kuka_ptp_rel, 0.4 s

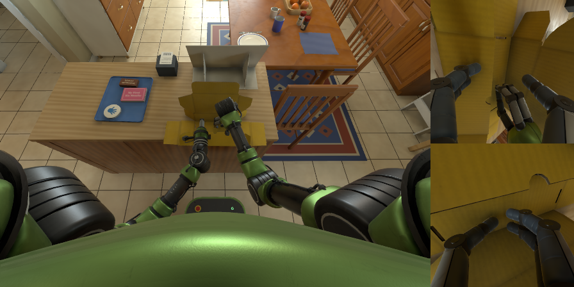R joints -23 12 90 -21 -98 -65, 554 -27 845, 24 37 -90, -2 93 38, 11, tips 0 -14 145, 12 14 147, -12 14 147. L joints -38 -18 111 -77 -39 -102, 495 61 897, 70 0 -72, 72 1 70, 69, tips 0 39 145, 12 -40 148, -12 -56 147. Torso joints 653. Base. Head 0 66. Camera 88 1 1635, 41 0 -91, 0 -100 0

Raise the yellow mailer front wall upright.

R: PTP_REL {A1 0.01, A2 0.00, A3 -0.08, A4 0.01, A5 0.08, A6 0.02}
R: GRIP(37.7)
L: PTP_REL {A1 -4.39, A2 -3.49, A3 4.62, A4 -0.02, A5 -4.52, A6 -0.34}
L: GRIP(62.3)
L: SET_index({index_x 0.0, index_y 1.8, index_z -1.3})
L: SET_middle({middle_x 0.0, middle_y 23.1, middle_z 1.3})
